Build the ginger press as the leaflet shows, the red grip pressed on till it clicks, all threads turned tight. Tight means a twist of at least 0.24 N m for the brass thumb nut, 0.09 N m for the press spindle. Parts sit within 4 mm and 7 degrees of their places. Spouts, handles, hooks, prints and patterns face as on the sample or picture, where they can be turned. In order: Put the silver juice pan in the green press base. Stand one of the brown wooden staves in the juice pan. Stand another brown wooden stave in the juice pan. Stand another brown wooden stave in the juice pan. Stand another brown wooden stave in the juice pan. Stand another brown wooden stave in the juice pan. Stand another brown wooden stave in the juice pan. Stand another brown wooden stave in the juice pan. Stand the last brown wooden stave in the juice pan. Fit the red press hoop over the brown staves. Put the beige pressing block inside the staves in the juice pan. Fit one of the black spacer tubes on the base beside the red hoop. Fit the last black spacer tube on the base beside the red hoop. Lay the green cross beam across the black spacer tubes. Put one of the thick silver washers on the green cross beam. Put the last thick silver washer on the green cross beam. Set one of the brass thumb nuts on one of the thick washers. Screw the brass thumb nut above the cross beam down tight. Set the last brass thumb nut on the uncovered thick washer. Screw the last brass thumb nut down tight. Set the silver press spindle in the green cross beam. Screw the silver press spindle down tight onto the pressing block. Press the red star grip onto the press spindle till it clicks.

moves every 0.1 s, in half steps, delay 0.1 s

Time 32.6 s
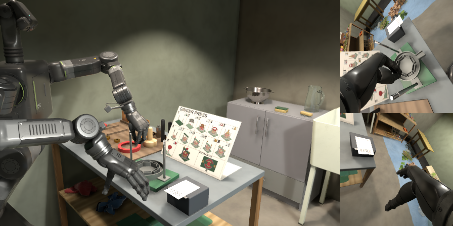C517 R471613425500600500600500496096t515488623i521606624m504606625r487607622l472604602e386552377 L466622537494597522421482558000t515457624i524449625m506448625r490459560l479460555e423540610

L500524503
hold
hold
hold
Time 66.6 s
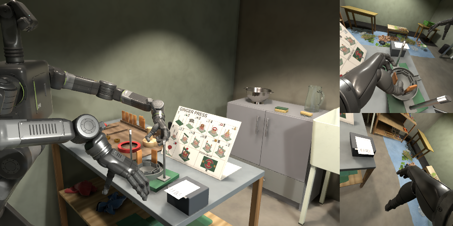C517 R471613425500600500600500496096t515488623i521606624m504606625r487607622l472604602e386552377 L484625544455566439420501560040t518489616i517413620m505455592r490460566l479461559e416577613

Lt499518504i506487502m501447525
Lt498508500i503495500m501466505
Lt499504499m501484499
hold
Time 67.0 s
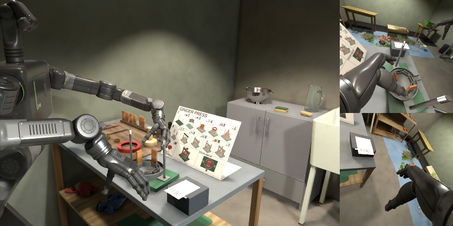C517 R471613425500600500600500496096t515488623i521606624m504606625r487607622l472604602e386552377 L484625544455566439420501560096t516510624i523395624m506399626r490460566l479461559e416577613

hold
hold
L492494523501494499500t499496501i500508501m500506500
L487492548506486497500t499490501i500513501m500511500
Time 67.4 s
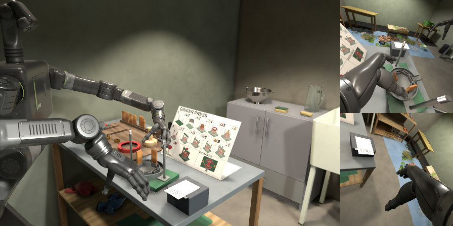C517 R471613425500600500600500496096t515488623i521606624m504606625r487607622l472604602e386552377 L484625544455566439420501560096t516513623i523394624m506394625r490460566l479461559e416577613

L479486588511472491500t499489501i500514500m500513500
L473482615515464490500t500487500i500512500m500513500
L468480638517458488500t500488500i500513500m500513500e398452601
L465480641520456488500t500487500i500514500m500512500
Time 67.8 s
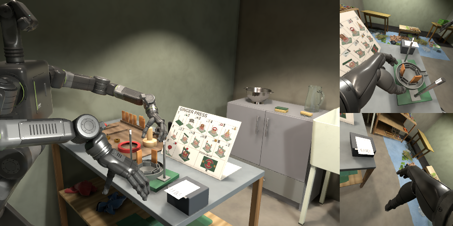C517 R471613425500600500600500496096t515488623i521606624m504606625r487607622l472604602e386552377 L481622562471573438410501543073t515499624i523411625m506410625r490460566l479461559e405573627

L465480641520456488500t500486500i500512500m500512500
L466478639520456488500t500488500i500512500m500512500
L468480641520456488500t500490500i500511500m500512500
L469482639520456488500t500490500i500506500m500512500
